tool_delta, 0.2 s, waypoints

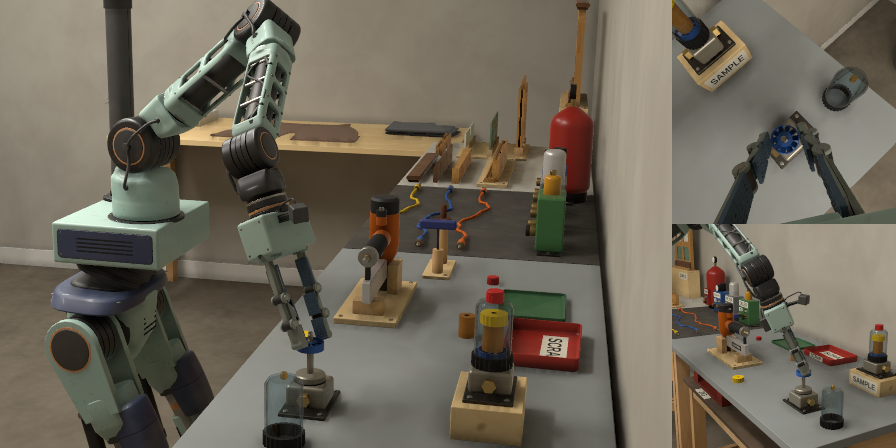R -35 517 1482, 33 90 -27, -65 1 -76, 41. Camera 636, 0 23 97, 100 -1 0

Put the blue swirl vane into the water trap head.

R490500522500500500495
